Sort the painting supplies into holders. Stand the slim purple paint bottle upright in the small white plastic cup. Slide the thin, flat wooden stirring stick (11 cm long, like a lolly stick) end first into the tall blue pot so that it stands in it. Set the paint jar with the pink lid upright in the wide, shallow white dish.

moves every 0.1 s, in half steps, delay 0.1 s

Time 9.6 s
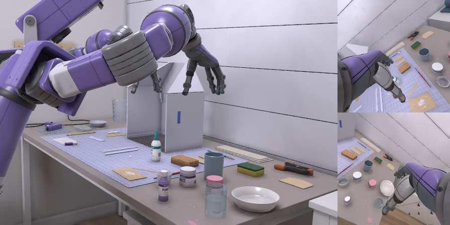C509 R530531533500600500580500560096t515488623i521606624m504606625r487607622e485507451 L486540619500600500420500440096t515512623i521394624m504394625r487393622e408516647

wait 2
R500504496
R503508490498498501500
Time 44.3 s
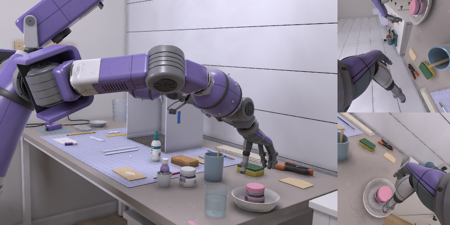C509 R576589543501600501581499559094t515492624i521601626m504602626r488603622e503513483 L558564614558551564426500567071t515512623i515396624m507456574r490460566e441531613

R476444482
R479458485
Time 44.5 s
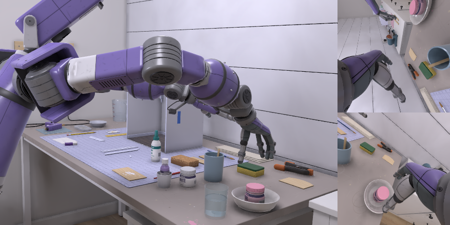C509 R573581540501600500581499559094t515492624i521601626m504602626r488603622e501508478 L558564614558551564426500567071t515512623i515396624m507456574r490460566e441531613

R483470490
R489482494
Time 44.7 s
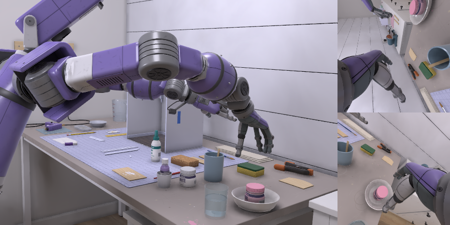C509 R570576539501600501581499559094t515492624i521601626m504602626r488603622e499506475 L558564614558551564426500567071t515512623i515396624m507456574r490460566e441531613

R497492497
hold
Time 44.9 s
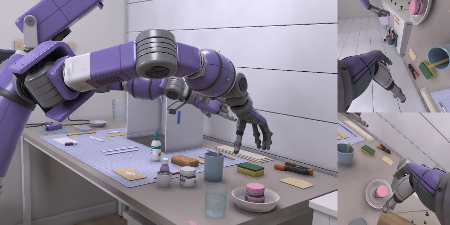C509 R569574538501600500581499559094t515492624i521601626m504602626r488603622e498505473 L558564614558551564426500567071t515512623i515396624m507456574r490460566e441531613

R500500500
hold
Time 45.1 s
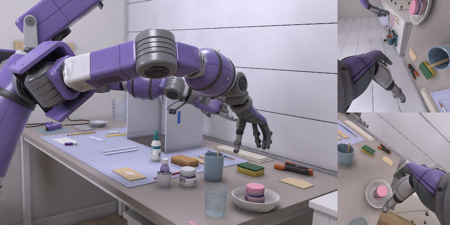C509 R569574538501600500581499559094t515492624i521601626m504602626r488603622e498505473 L558564614558551564426500567071t515512623i515396624m507456574r490460566e441531613

hold
hold
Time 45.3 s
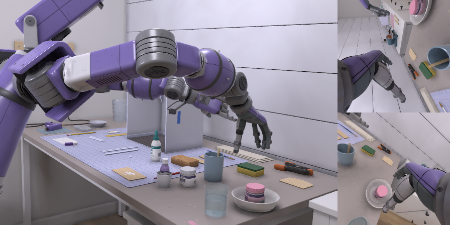C509 R569574538501600500581499559094t515492624i521601626m504602626r488603622e498505473 L558564614558551564426500567071t515512623i515396624m507456574r490460566e441531613

hold
hold
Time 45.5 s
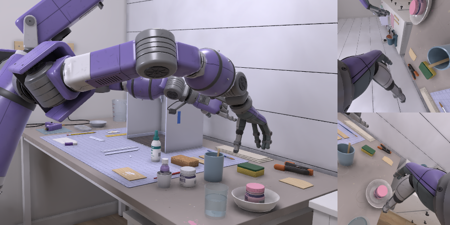C509 R569574538501600500581499559094t515492624i521601626m504602626r488603622e498505473 L558564614558551564426500567071t515512623i515396624m507456574r490460566e441531613

hold
hold
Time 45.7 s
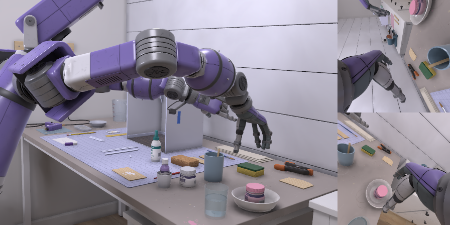C509 R569574538501600500581499559094t515492624i521601626m504602626r488603622e498505473 L558564614558551564426500567071t515512623i515396624m507456574r490460566e441531613

done
